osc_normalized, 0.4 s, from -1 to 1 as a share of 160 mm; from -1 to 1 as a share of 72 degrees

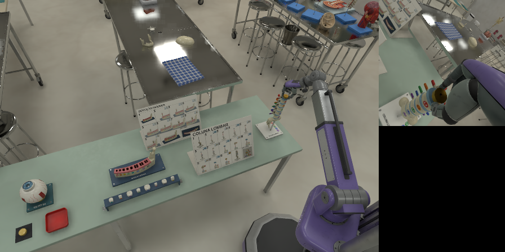R 508 -502 360, 0 0 -100, 99 -12 0, 11, tips 14 26 122, 15 68 123, 6 36 87, -9 31 78, -18 32 70. Base. Camera 402 798 1390, 34 -55 -76, -83 -56 3

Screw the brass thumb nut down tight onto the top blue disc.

[0.005, 0.000, -0.004, -0.001, 0.000, -0.586, 1.00, 0.021, 0.139, -0.069, 0.031, -0.146, -0.067, 0.002, -0.017, -0.033, 0.001, -0.007, -0.027, 0.012, -0.008, -0.044, 0.000, 0.000, 0.000]
